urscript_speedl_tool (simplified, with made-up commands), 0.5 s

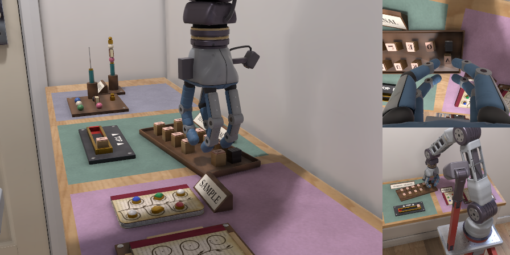R 26 234 678, -1 100 0, 50 0 -86, 22, tips 18 -19 147, 18 19 146, -18 19 147, -18 -19 146. Camera 288, 0 30 95, 100 1 0

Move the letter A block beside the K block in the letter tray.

speedl(in_tool([-0.002, 0.003, 0.008, 0.00, 0.00, 0.04]), a=5)
rq_move(211)
set_thumb([0.000, 0.000, 0.000])
set_index([0.000, 0.000, 0.000])
set_middle([0.000, 0.000, 0.000])
set_ring([0.000, 0.000, 0.000])
